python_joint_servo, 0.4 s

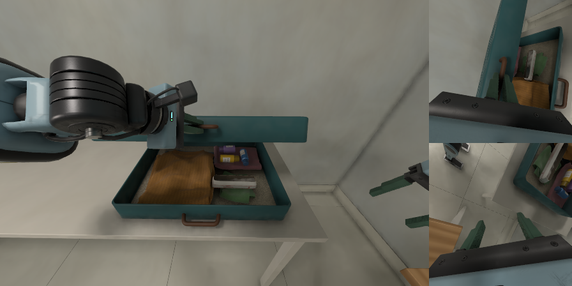R joints 152 95 -108 121 -75 85 78, 395 -413 215, 24 30 -93, 71 59 37, 70. L joints 131 40 -79 124 -116 63 168, 518 42 355, 68 -51 -53, -61 0 -79, 10. Torso joints 398. Base. Head 0 34. Camera 206 1 521, 82 0 -57, 0 -100 0
right.servo_j([2.653, 1.659, -1.883, 2.119, -1.309, 1.484, 1.361])
right.gripper.move(0.070)
left.servo_j([2.294, 0.703, -1.382, 2.160, -2.027, 1.108, 2.941])
left.gripper.move(0.010)
torso.move(0.398)
base.move(0.000, 0.000, 0.000)
head.move(0.000, 0.600)

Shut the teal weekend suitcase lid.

right.servo_j([2.653, 1.662, -1.883, 2.120, -1.309, 1.485, 1.360])
left.servo_j([2.256, 0.714, -1.382, 2.213, -2.055, 1.112, 2.996])
left.gripper.move(0.008)
